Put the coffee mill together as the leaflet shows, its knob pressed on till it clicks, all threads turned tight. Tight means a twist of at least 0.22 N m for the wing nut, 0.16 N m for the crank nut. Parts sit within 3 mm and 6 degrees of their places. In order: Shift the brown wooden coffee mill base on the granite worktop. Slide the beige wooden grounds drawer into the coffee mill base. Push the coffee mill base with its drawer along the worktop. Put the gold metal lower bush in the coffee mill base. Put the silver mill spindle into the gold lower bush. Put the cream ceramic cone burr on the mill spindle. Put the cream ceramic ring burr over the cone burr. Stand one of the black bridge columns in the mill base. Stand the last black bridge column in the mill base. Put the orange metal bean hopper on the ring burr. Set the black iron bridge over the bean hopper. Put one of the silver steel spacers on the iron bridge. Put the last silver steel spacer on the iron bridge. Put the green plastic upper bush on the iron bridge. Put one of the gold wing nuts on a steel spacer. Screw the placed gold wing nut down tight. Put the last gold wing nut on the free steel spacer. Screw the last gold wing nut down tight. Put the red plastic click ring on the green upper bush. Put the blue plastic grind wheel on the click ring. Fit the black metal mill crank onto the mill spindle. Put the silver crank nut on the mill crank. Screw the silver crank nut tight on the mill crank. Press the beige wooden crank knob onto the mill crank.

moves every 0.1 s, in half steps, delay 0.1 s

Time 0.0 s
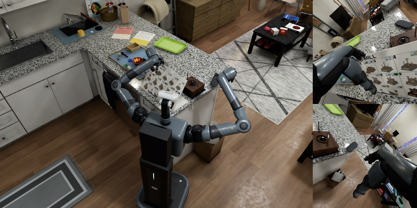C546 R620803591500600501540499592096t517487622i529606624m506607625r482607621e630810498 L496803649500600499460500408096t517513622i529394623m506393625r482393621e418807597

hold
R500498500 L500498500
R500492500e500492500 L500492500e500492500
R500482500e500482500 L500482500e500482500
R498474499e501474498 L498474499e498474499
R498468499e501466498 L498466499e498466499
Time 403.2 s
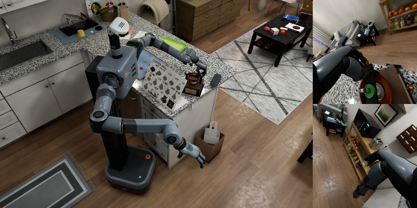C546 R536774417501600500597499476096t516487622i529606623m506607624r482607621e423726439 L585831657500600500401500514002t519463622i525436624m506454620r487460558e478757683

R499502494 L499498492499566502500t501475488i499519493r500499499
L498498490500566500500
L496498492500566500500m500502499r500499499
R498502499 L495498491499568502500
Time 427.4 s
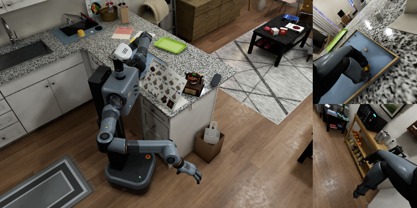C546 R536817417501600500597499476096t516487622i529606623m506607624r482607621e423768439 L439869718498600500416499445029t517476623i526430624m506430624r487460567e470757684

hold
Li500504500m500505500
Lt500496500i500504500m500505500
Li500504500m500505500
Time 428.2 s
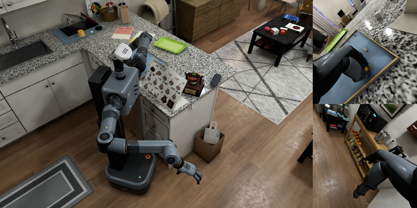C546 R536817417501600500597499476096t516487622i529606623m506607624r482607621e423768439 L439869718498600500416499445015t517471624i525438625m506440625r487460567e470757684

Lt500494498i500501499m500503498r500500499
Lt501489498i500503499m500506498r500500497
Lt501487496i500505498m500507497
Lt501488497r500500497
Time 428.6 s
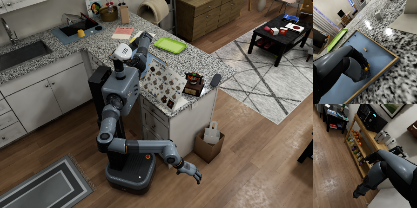C546 R536817417501600500597499476096t516487622i529606623m506607624r482607621e423768439 L439869717498600500416499445014t517470623i525439624m506440625r487460566e470757684

Li500506498r500500497
Lr500500497
Lr500500497
hold
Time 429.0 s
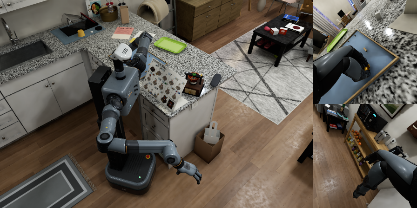C546 R536817417501600500597499476096t516487622i529606623m506607624r482607621e423768439 L439869717498600500416499445012t517469623i525439624m506441624r487460562e470757684

Lr500499497
hold
hold
Lr500499498
hold
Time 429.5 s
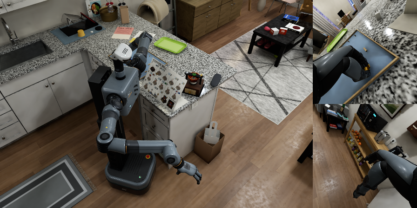C546 R536817417501600500597499476096t516487622i529606623m506607624r482607621e423768439 L439869717498600500416499445012t517469623i525439624m506441624r487459558e470757684

hold
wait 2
L500484500e507492495
L502466501e512480492
L507446503e513460487
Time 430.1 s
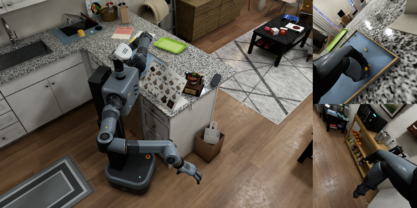C546 R536817417501600500597499476096t516487622i529606623m506607624r482607621e423768439 L439867717498600500416499445011t517468623i525439624m506442624r487458556e471757684

L515430507500498500500
L533418514500496500500
L551416520500496500500
L571424524498496499500
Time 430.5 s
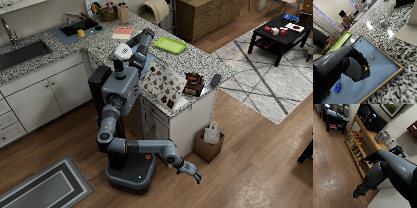C546 R536817417501600500597499476096t516487622i529606623m506607624r482607621e423768439 L443853719498600500417499444011t517468623i525439624m506442624r487458556e476746679

L582434525498496499500
L590442526500494500500
L592448523500494500500
L597454517500494500500
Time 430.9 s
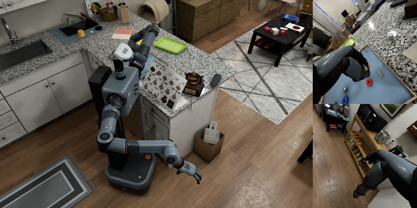C546 R536817417501600500597499476096t516487622i529606623m506607624r482607621e423768439 L461838725499600500419499441011t517468623i525439624m506442624r487458556e485733669

L601460512500494500500
L603464506500494500500
L605466500500494500500e527474447
L604470492500494500500e527478445
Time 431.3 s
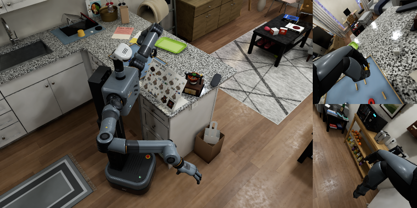C546 R536817417501600500597499476096t516487622i529606623m506607624r482607621e423768439 L483829728499600500422499437011t517468623i525439624m506442624r487458556e493725657

L603472483501494498500e531484443
L602476472501494498500m500504499r500499500e535488438
L601480464500492500500e534492435
L597484453500492500500e534496430
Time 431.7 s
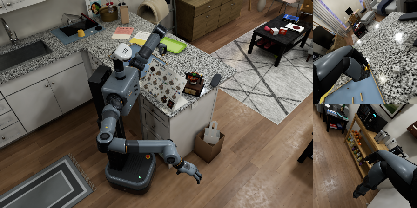C546 R536817417501600500597499476096t516487622i529606623m506607624r482607621e423768439 L507823724500600501426500433011t517468623i525439624m506442624r486458556e499721644

L592486443500494500500e532500426
L586490435500494500500e529502420
L581492429500494500500e527508416
L573494423500494500500e523512411
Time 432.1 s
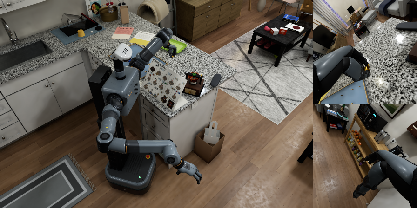C546 R536817417501600500597499476096t516487622i529606623m506607624r482607621e423768439 L528820712499600501430500429011t516468623i525439624m506442625r486457556e507721627

L568498416498494499500e520516405
L564502411498494499500e512522402
L559504408499492502500e508530398
L553506409499492502500
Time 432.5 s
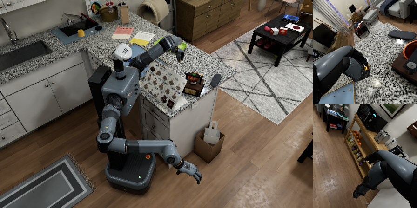C546 R536817417501600500597499476096t516487622i529606623m506607624r482607621e423768439 L543819694500600501433501426011t516468623i525439624m506442625r486457556e511725606

L546510411500494500500
L536512424500494500500
L526514439
L517516460498498499500
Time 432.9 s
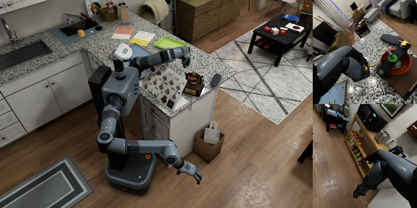C546 R536817416501600500597499476096t516487622i529606623m506607624r482607621e423768439 L554821675500600501437501422011t516468623i525439624m506442625r486457556e510734584

L509516476498498499500
L505508491
L501502498
hold
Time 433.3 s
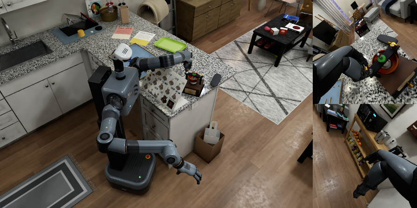C546 R536817417501600500597499476096t516487622i529606623m506607624r482607621e423768439 L557824669500600500438501421011t516468623i525439624m506442625r486457556e509738578

hold
Lt503490497i499507498e498490506
Le493476515
Le491470521
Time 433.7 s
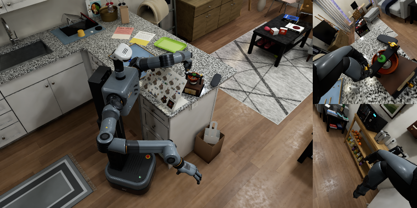C546 R536817417501600500597499476096t516487622i529606623m506607624r482607621e423768439 L557824668500600500438501421011t517468623i525439624m506442625r486457556e509737579

L500500500502500501500e493478515
L498502499
L500502497503500500500
L500504497506500499500
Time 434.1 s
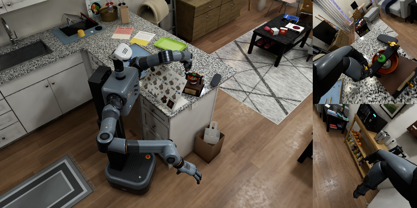C546 R536817417501600500597499476096t516487622i529606623m506607624r482607621e423768439 L556825668500600501438501421011t518468623i525438625m506442625r486457556e508732582

L498506499
L497508500e505510494
L499510502
L500512500
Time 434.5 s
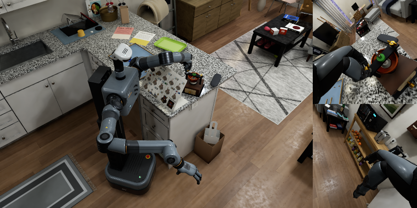C546 R536817417501600500597499476096t516487622i529606623m506607624r482607621e423768439 L556826668500600503438503421011t518468623i525439625m506442625r486457556e508734581

L500512500
hold
hold
L500510500t500490498
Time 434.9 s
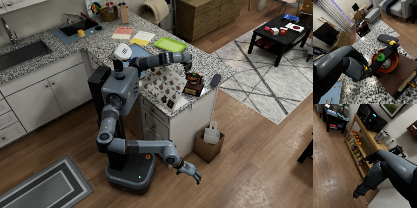C546 R535817416501600500597499476096t516487622i529606623m506607624r482607621e423768439 L556826668501600504438504421011t518468623i525439624m506443624r486457556e509734581

L500506500
L500504500
L502504501
hold
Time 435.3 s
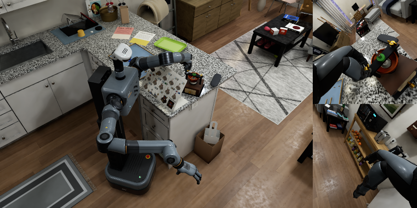C546 R536817417501600500597499476096t516487622i529606623m506607624r482607621e423768439 L556826668501600504438503421011t517468624i525439624m506442624r486457556e509734580

hold
L500506503
L499506502
hold
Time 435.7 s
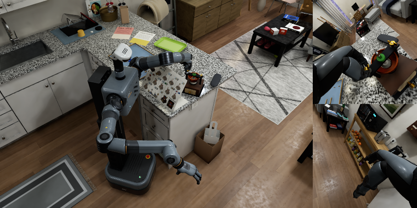C546 R536817416501600500597499476096t516487622i529606623m506607624r482607621e423768439 L556826668500600504438503421011t517469624i525440624m506442624r486457556e509735581

L497506500
L498506499
L500506497
L501506498
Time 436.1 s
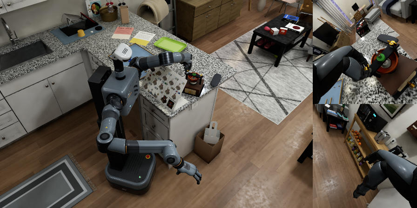C546 R536817417501600500597499476096t516487622i529606623m506607624r482607621e423768439 L556826668501600504438503421011t517468624i525440624m506442625r486457556e508734580

hold
L503506500
L503506503
Lt502489497
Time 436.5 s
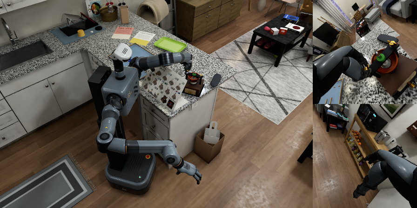C546 R536817417501600500597499476096t516487622i529606623m506607624r482607621e423768439 L556826668500600504438503421011t516468624i525440624m506442624r486457556e509735580

L500506503
L499506504
L497506503
L496506502
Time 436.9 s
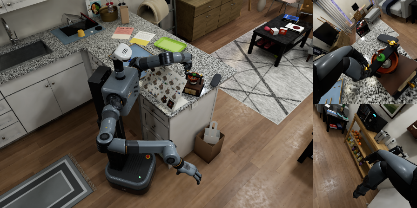C546 R536817416501600500597499476096t516487622i529606623m506607624r482607621e423768439 L556826668500600504438503422011t517469624i525440624m506442624r486457556e509735581

L497506500
L497506497
L500508497
L503508497
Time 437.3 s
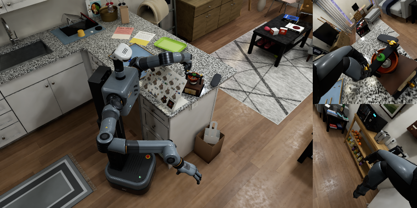C546 R536817417501600500597499476096t516487622i529606623m506607624r482607621e423768439 L556826668501600504438503421011t517468623i525439624m506442625r486457556e508734580

L504506498
L506508499
L502508501
L499510502
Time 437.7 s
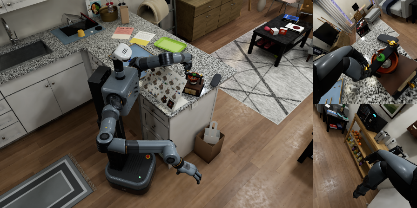C546 R536817417501600500597499476096t516487622i529606623m506607624r482607621e423768439 L556826668500600504438503421011t517468623i525439624m506442624r486457556e509735580

hold
hold
L502506501
L502504501
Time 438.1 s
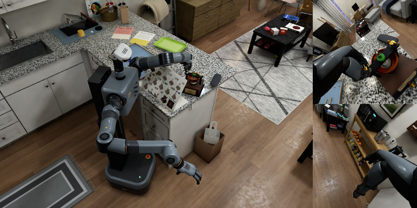C546 R535817416501600500597499476096t516487622i529606623m506607624r482607621e423768439 L556826668501600504438503421011t517468623i525439624m506442624r486457556e509735580

hold
L503504503
L500504503
hold
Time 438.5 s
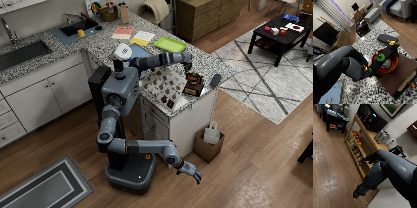C546 R536817416501600500597499476096t516487622i529606623m506607624r482607621e423768439 L556826668500600504438503421011t517468623i525439624m506442624r486457556e509735580

L499506502
L497506500
hold
L498506499
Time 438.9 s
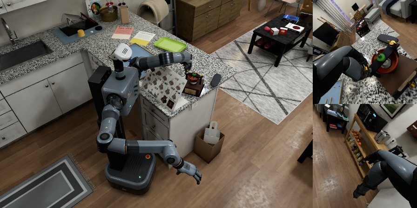C546 R536817416501600500597499476096t516487622i529606623m506607624r482607621e423768439 L556826668501600504438503422011t517468623i525439624m506442625r486457556e509735580

L500506497
L501506496
L504506498
hold
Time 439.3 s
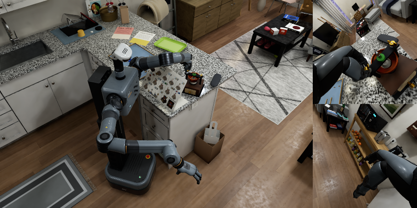C546 R536817417501600500597499476096t516487622i529606623m506607624r482607621e423768439 L556826668501600504438503421011t517468623i525439624m506442625r486457556e509735580

L503506503
L502506504
L501506506
L499506504
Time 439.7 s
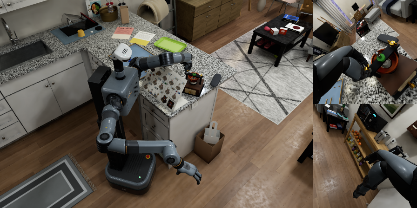C546 R536817416501600500597499476096t516487622i529606623m506607624r482607621e423768439 L556826668500600504438503421011t517468624i525440624m506442624r486457556e509735580

L497506503
L496506499
L495506496
L497506495
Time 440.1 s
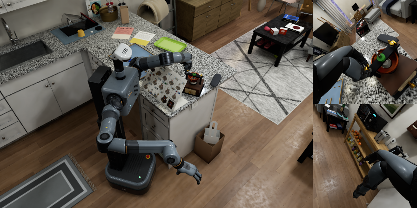C546 R536817416501600500597499476096t516487622i529606623m506607624r482607621e423768439 L556826668501600504438503422011t517468623i525439624m506442625r486457556e509735580

L499506494
L504508495
L507508498
L506508499
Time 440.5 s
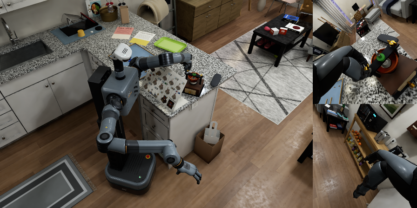C546 R536817417501600500597499476096t516487622i529606623m506607624r482607621e423768439 L556826668501600504438503421011t517468623i525439624m506442625r486457556e509735580

L504508501e501494511
L500510503
hold
hold
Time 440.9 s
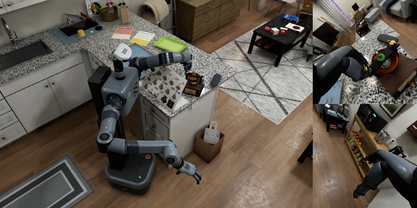C546 R535817416501600500597499476096t516487622i529606623m506607624r482607621e423768439 L556826668501600504438503421011t517468623i525440624m506442624r486457556e509734581

hold
L502504501
L502500501
L502496501
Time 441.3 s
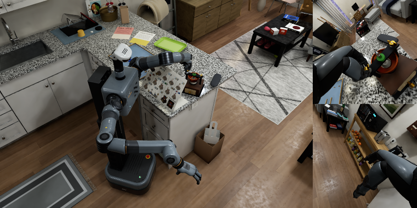C546 R536817416501600500597499476096t516487622i529606623m506607624r482607621e423768439 L556826668500600504438503421011t517468623i525439624m506442625r486457556e508734581

L500492500e495490503
L500492500e496490505
hold
Lt503489497m500503499
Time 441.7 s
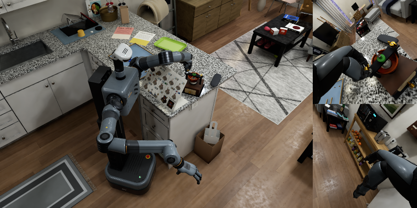C546 R536817417501600500597499476096t516487622i529606623m506607624r482607621e423768439 L556825668500600503438503421011t517468623i525439624m506442625r486457556e508733581

L500500500
hold
hold
hold
L499500502
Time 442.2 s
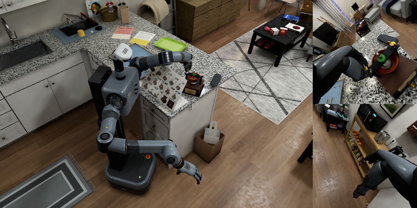C546 R536817417501600500597499476096t516487622i529606623m506607624r482607621e423768439 L556825668500600503438503421011t518468624i525439624m506442625r486457556e508733581

hold
hold
hold
L500502500501500498500
L500506500501500496500
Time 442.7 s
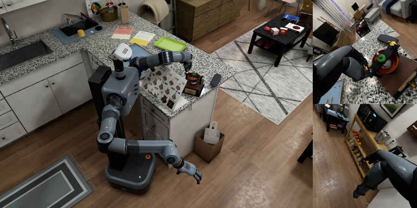C546 R536817417501600500597499476096t516487622i529606623m506607624r482607621e423768439 L556825668500600504438503421011t518468624i525439624m506442625r486457556e508733581

L500506500
L502506501501500498500
L502504501501500498500
L502502501
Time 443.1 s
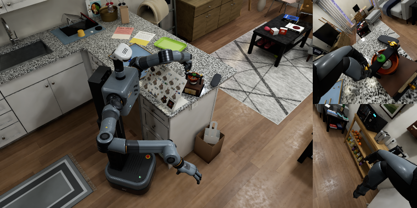C546 R536817417501600500597499476096t516487622i529606623m506607624r482607621e423768439 L557826669503600504438505421011t518468624i525439624m506442625r486457556e508732582

hold
L500502503
L496502502
hold
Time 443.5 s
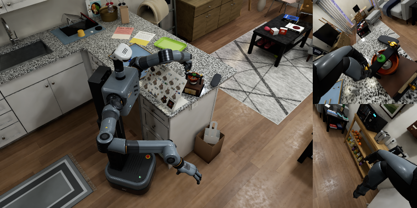C546 R536817417501600500597499476096t516487622i529606623m506607624r482607621e423768439 L557826669503600504438505422011t518468624i525439624m506442625r486457556e508732583

L497504497t501490497
L498504496
L501502496
L504504495
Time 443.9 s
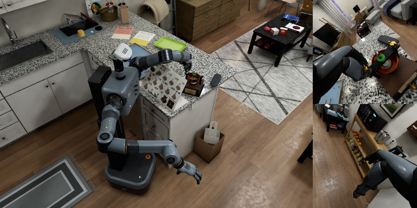C546 R536817417501600500597499476096t516487622i529606623m506607624r482607621e423768439 L556826668503600505438505421011t518468623i525439625m506442625r486457556e507731583

L507504498
L507504501500500500500
L503502505
L499500507
